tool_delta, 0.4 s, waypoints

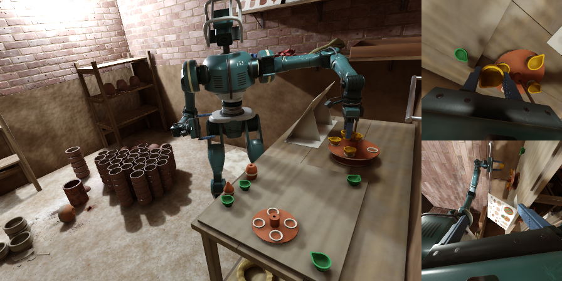R -58 472 1182, 97 -11 -20, 3 94 -35, 110. L 522 466 900, 0 100 -2, 34 2 94, 47. Base. Camera 655, -6 43 90, 99 13 0

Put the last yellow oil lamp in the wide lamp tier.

R500500500 L408568495500499484494 B500500500
